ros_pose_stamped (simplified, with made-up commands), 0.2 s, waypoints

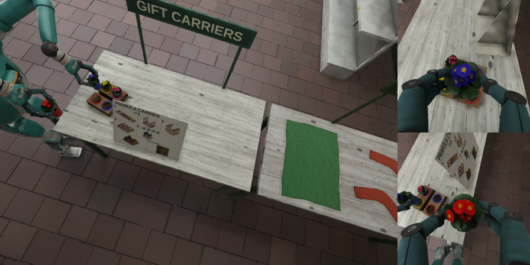R 460 -208 374, 54 1 -84, -1 -100 -2, 51, tips 0 -34 145, 12 33 147, -12 35 146. L 542 63 215, 61 -16 -77, -26 -97 0, 52, tips 0 35 145, 12 -35 147, -12 -34 147. Base. Camera 1032 -656 1240, 12 37 -92, 99 -1 12
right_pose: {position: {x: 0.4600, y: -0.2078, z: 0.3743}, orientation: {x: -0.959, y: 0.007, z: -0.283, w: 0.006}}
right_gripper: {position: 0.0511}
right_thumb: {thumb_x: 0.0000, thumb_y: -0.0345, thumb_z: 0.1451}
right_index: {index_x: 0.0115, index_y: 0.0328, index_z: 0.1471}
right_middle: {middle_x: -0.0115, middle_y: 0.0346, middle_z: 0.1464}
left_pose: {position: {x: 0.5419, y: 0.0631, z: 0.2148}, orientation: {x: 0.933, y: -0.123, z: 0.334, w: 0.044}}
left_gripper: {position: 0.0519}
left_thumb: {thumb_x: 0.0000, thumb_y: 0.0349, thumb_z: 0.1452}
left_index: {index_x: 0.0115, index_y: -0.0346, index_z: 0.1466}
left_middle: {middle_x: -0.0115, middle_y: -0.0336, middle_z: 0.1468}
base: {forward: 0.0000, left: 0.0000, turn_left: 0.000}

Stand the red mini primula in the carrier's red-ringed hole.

right_pose: {position: {x: 0.4596, y: -0.2076, z: 0.3745}, orientation: {x: -0.959, y: 0.006, z: -0.283, w: 0.006}}
right_gripper: {position: 0.0361}
right_thumb: {thumb_x: 0.0000, thumb_y: -0.0259, thumb_z: 0.1433}
right_index: {index_x: 0.0115, index_y: 0.0277, index_z: 0.1465}
right_middle: {middle_x: -0.0115, middle_y: 0.0260, middle_z: 0.1453}
left_pose: {position: {x: 0.5594, y: 0.0308, z: 0.1786}, orientation: {x: 0.928, y: -0.154, z: 0.334, w: 0.053}}
left_gripper: {position: 0.0371}
left_thumb: {thumb_x: 0.0000, thumb_y: 0.0254, thumb_z: 0.1434}
left_index: {index_x: 0.0115, index_y: -0.0272, index_z: 0.1455}
left_middle: {middle_x: -0.0115, middle_y: -0.0268, middle_z: 0.1458}
base: {forward: -0.0001, left: -0.0001, turn_left: 0.000}
